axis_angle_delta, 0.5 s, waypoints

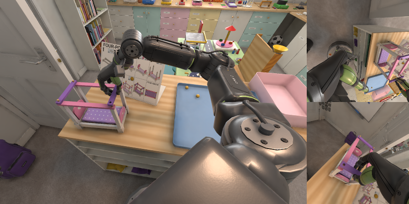R 480 -140 240, -1 -1 -100, 68 73 -1, 16, tips 14 30 125, 24 61 125, 6 61 125, -10 43 56, -22 42 51. L 430 267 246, -7 -98 -18, -15 -17 98, 96, tips 15 12 123, 21 -106 124, 4 -106 125, -13 -107 122, -28 -104 102. Base. Head -37 49. Camera 85 -46 612, 52 -39 -76, -61 -80 0

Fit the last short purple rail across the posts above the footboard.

right position: 0.1 0.0 -0.3; rotation: -0.25 0.69 -0.68 0.2; gripper: 0.1; thumb: 0.1 1.2 -0.4; index: -0.1 -0.5 -0.2; middle: 0.0 -0.5 -0.2; ring: 0.0 0.0 0.0; little: 0.1 -0.1 0.1
left position: 0.0 -0.1 0.0; rotation: 0.47 -0.88 -0.08 0.4
base: 0.0 0.0 0.0
